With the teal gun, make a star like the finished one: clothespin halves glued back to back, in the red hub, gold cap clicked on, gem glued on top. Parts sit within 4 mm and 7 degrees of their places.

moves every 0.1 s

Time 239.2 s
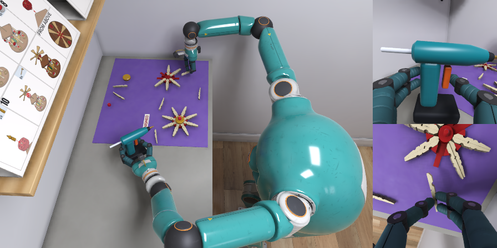C556 R506754504500600500468500595001t500491646i512509647m488510646e581695508 L450740389448509585585501553046t500532646i512469647m488469647e500683290

R492466460500514500500
R490469451499516500500
R490474446499515500500
R490478444500515500500
R489482442500520500500
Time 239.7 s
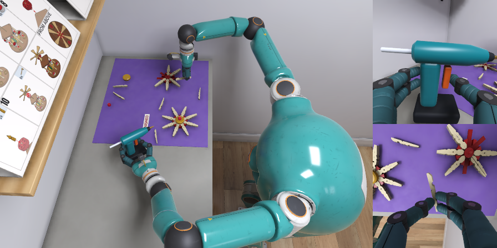C556 R501739477500600501495499600001t500491646i512509647m488510646e572693505 L450740389448509585585501553046t500532646i512469647m488469647e500683290

R488484441499527501500e468496488
R489486441499528501500e466495485
R489487441499526501500e463494481
R489489441499525500500e462495478
R489490441499524501500e462493474
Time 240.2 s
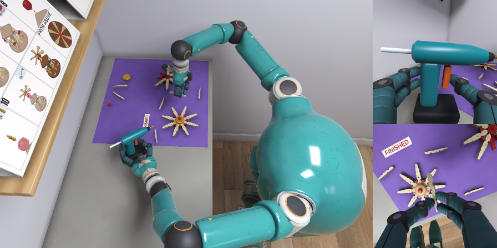C556 R496733448499600501539500592001t500491646i512509647m488510646e552691496 L450740389448509585585501553046t500532646i512469647m488469647e500683290

R489491441499523501500e462493470
R488489440499523501500e463491466
R487490443499524500500e465489462
R485491446499523501500
R478494455499514501500
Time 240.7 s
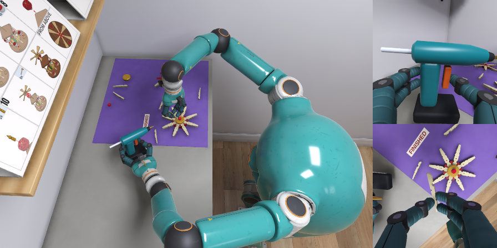C556 R489727415498600501575501566001t500491646i512509647m488510646e533686477 L450740389448509585585501553046t500532646i512469647m488469647e500683290

R472497464
R473498475500501500500
R479500484
R485500490
R489500493
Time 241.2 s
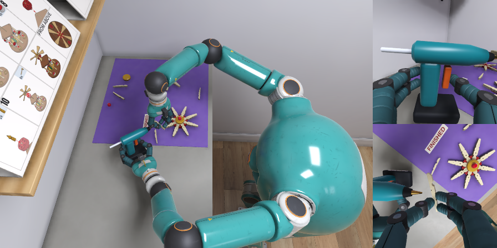C556 R477727404499600501576500565001t500491646i512509647m488510646e524685461 L450740389448509585585501553046t500532646i512469647m488469647e500683290

R494500497
R498500499
hold
hold
R500500499500502500500
R499500498500504500500
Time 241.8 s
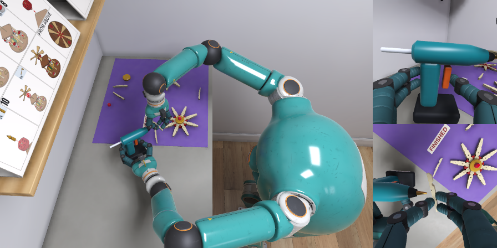C556 R476727403498600501577501564001t500491646i512509647m488510646e523685459 L450740389448509585585501553046t500532646i512469647m488469647e500683290

hold
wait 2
Lt500492498i500508498m500507498
Lt500489498i500510498m500510498
hold
Lt500489498
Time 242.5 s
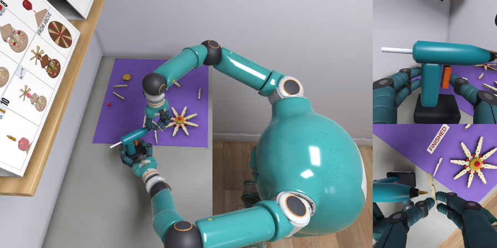C556 R476727403498600501579501562001t500491646i512509647m488510646e523685459 L450740389448509585585501553043t500531646i512471647m488471647e500683290

Li500508498
hold
hold
Rt500507497i500493497m500494497 Lt500493499i500506499m500506499
Lt500494499i500505499m500505499
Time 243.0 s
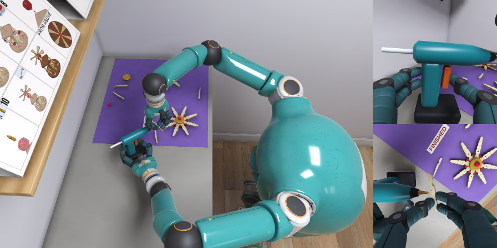C556 R476727403498600501579501562001t500491646i512509647m488510646e523685459 L450740389448509585585501553043t500531646i512471647m488471647e500683290

Li500504499m500504499
Lt500494499
Li500504499m500504499
Lt500495499
Lm500504499
hold
Li500504499
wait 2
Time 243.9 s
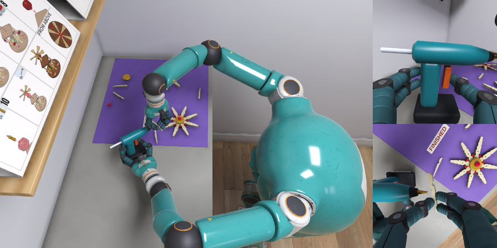C556 R476727403498600501579501562001t500491646i512509647m488510646e523685459 L450740389448509585585501553045t500532646i512470647m488469647e500683290

R510501506
R520501514
R522502523501495500500
R518504530501487499500
R506508536503472498500
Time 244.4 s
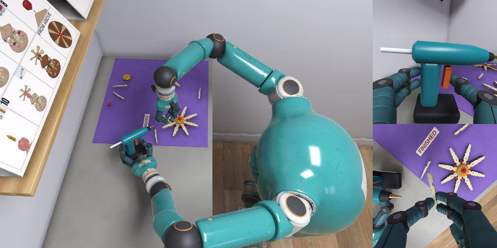C556 R484728414499600502569499572001t500491646i512509647m488510646e528686470 L450740389448509585585501553045t500532646i512470647m488469647e500683290

R494512541504458497500
R488514544505451496500
R487514545505450495500
R487514543505450494500e507503511
R488515541504450493500e508498510
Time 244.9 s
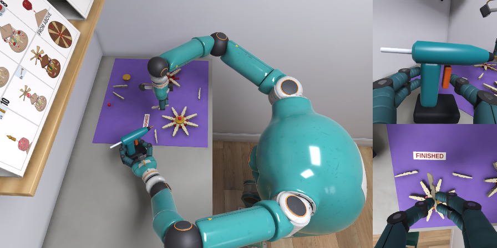C556 R478735435502600509496491600001t500491646i512509647m488510646e533692478 L450740389448509585585501553045t500532646i512470647m488469647e500683290

R488516540503450493500e506502509
R489520541503452492500e505508509
R488525543503456493500
R487530544502460494500
R490531536502467494500
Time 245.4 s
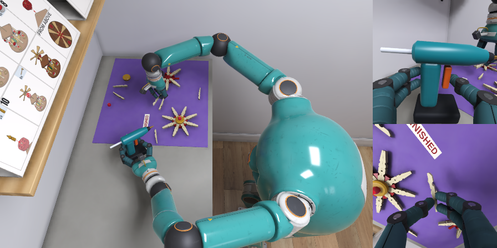C556 R471749460504599516419494558001t500491646i512509647m488510646e535696483 L450740389448509585585501553045t500532646i512470647m488469647e501683290

R493528524502474495500
R496523512501485497500
R498518505
R499511502
Ri500492497m500496498
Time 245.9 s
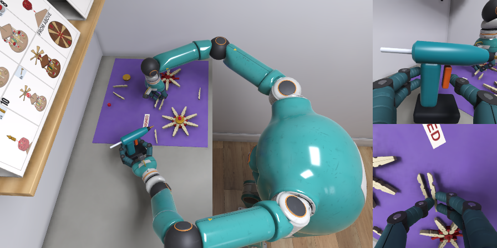C556 R469759465505598517409497542001t500491646i512509647m488510646e535701484 L450740389448509585585501553045t500532646i512470647m488469647e500683290

hold
hold
R503503500498498497500
R505507499496497494500
R505507499496498494500
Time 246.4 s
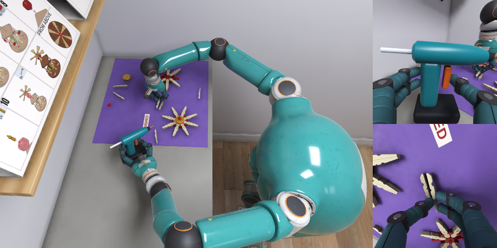C556 R470761464510599514408504540001t500491646i512509647m488510646e535702483 L450740389448509585585501553045t500532646i512470647m488469647e500683290

R504504499497499495500
R504502499
R504502498t500505498i500494498m500496499
Rt500502499i500498499m500499499
Rt500499500i500501500m500501500
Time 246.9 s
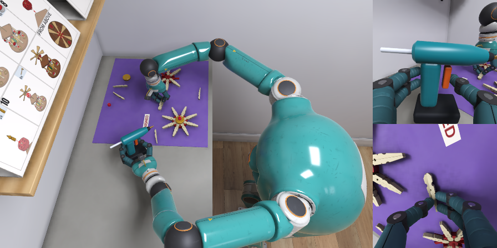C556 R472762464513598512408507539002t500490646i512509647m488510646e535703483 L450740389448509585585501553045t500532646i512470647m488469647e500683290

Rt500498500i500502500m500502500
Rt500497500i500503500m500504500
Rt500496500i500504500m500505500
Rt500491500i500508500m500508501
Rm500505501
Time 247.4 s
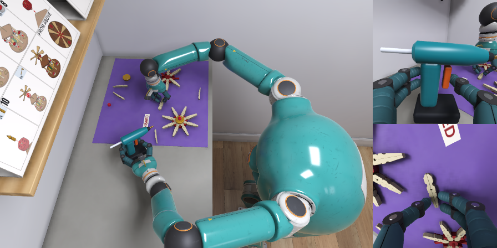C556 R472762464513598512408507539012t500485646i512514647m488516646e535703483 L450740389448509585585501553045t500532646i512470647m488469647e500683290

hold
hold
hold
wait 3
R501501499496494504500
R502503498492488508500
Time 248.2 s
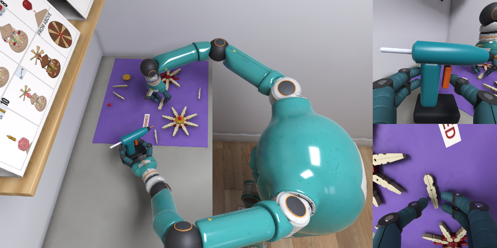C556 R472762464512599512408507538022t500480646i512519647m488518647e536703485 L450740389448509585585501553045t500532646i512470647m488469647e500683290

R503505499491487509500
R503506499492490507500
R501506499495494504500
R500504499t500506500i500495500m500496500
Rm500495500
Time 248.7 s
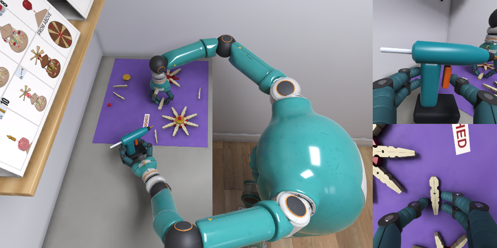C556 R473764463500600500402500521021t500480646i512518647m488518647e543705491 L450740389448509585585501553045t500532646i512470647m488469647e500683290

Ri500494500m500495500
R499503500t500507499i500494500m500495500
Rt500508499i500494500m500495500
Ri500494500m500495500
Rt500503499i500498499m500499500
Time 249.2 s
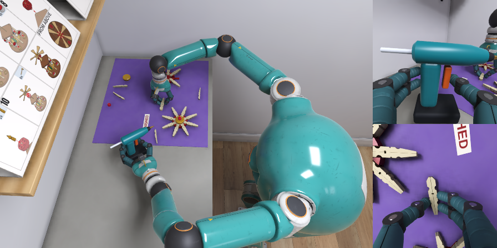C556 R473764463500600500402500521010t500484647i512511648m488512647e543705491 L450740389448509585585501553045t500532646i512470647m488469647e500683290

Rt500506497i500496498m500497498
Rt500510496i500494497m500495498
Rm500495497
Rt500510496m500495498
Ri500494497
hold
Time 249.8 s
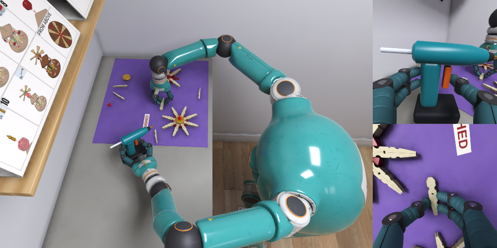C556 R473764463500600500402500521009t500485646i512511647m488511646e543705491 L450740389448509585585501553045t500532646i512470647m488469647e500683290

hold
Ri500494498
hold
hold
hold
hold
hold
hold
Rt500509497
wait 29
Ri500493497
hold
hold
hold
hold
hold
hold
hold
hold
hold
hold
hold
hold
hold
hold
hold
hold
hold
hold
hold
hold
R499501500
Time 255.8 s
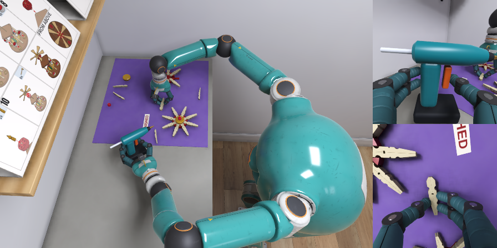C556 R473764463500600500402500521009t500485646i512510646m488511646e543705491 L450740389448509585585501553045t500532646i512470647m488469647e500683290

R499497500i500494498
R500486501
R502476504500503500500
R510476515500515500500i500493497
R518482527500529500500
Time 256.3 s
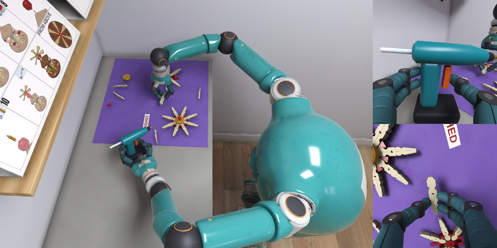C556 R474757465500600500405500530008t500485646i512511647m488511646e545702493 L450740389448509585585501553045t500532646i512470647m488469647e500683290

R525490538500540500500e530490519
R530496546500548500500e537490522
R532501549499550501500m500494498e539492520
R532504548499550501500e537494517
R529505544500546500500
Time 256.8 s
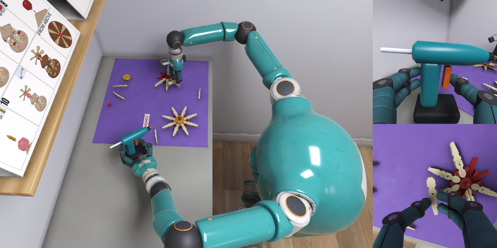C556 R489755489499600500459500591008t500485646i512511647m488511646e563697503 L450740389448509585585501553045t500532646i512470647m488469647e500683290

R525505539500541500500
R518506528500530500500
R512504518500519500500
R506502509500509500500
R502500503500503500500
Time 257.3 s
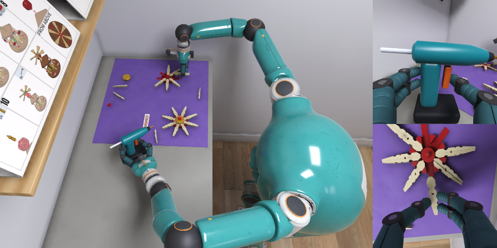C556 R498757503500600500508500600008t500485646i512511647m488511646e573696506 L450740389448509585585501553045t500532646i512470647m488469647e500683290

hold
hold
hold
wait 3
R501508500
R501516499500501500500
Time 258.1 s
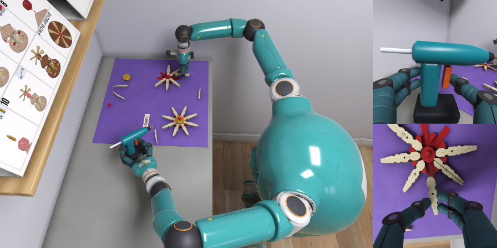C556 R498759503500600500508500600008t500485646i512511647m488511646e573696506 L450740389448509585585501553045t500532646i512470647m488469647e500683290

R500515499
R498510500
R496504500t500508497
R493501500
R491500500
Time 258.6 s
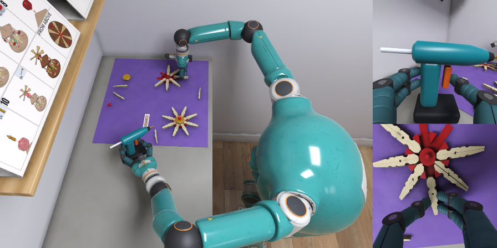C556 R496763502500600500509500600008t500485646i512511647m488511646e571698506 L450740389448509585585501553045t500532646i512470647m488469647e500683290

R491500500
R491499501
R492500500
R496502500
R499504500t500506498i500495498m500495498
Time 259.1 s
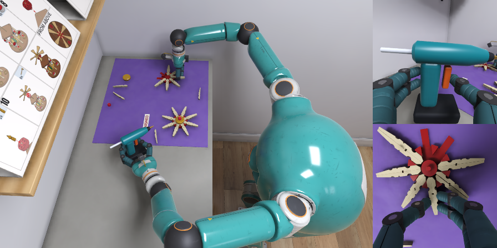C556 R492763503500600500509500600008t500485646i512511647m488511646e567700505 L450740389448509585585501553045t500532646i512470647m488469647e500683290

Rt500502499i500498499m500498499
Rt500499500i500501500m500501500
Rt500498500i500502500m500502500
Rt500497500i500504500m500504500
Rt500496500i500504500m500505500
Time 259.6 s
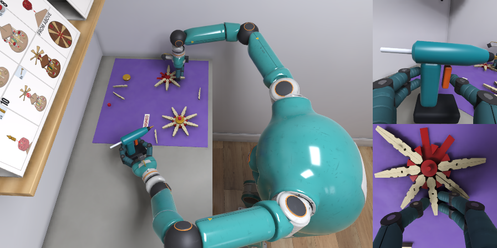C556 R492764502500600500509500600014t500482646i512514647m488514646e567700505 L450740389448509585585501553045t500532646i512470647m488469647e500683290

Ri500505500m500505500
Rt500499500
hold
hold
R501488500
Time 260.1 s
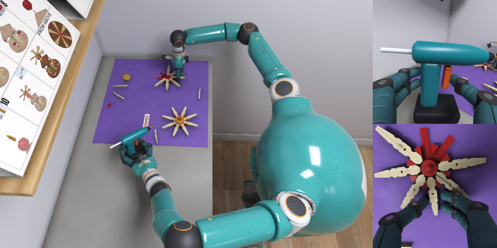C556 R492764503500600500509500600020t500480646i512518647m488518646e567700505 L450740389448509585585501553045t500532646i512470647m488469647e500683290

R503477498500497500500t500502499i500499500
R510476491500484499500m500499500
R518483483501470499500
R524491478501459500500
R528497475500453499500
